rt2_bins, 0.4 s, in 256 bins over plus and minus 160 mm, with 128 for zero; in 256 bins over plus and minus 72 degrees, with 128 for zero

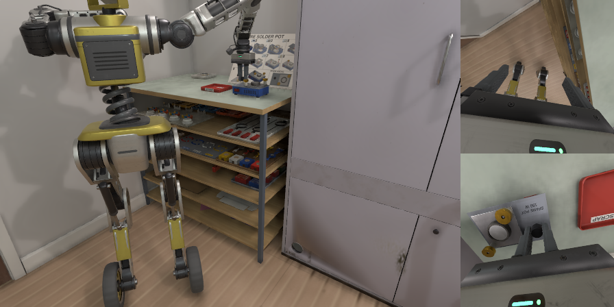R 315 -537 922, 0 0 -100, 78 62 0, 21. L 403 -1 1003, 0 0 -100, 0 -100 0, 110. Base. Camera -1044 -118 1156, 88 -22 -41, -26 -97 -3

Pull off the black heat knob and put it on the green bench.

0 142 115 167 128 128 128 255 128 128 128 128 128 128 0 128 128 128
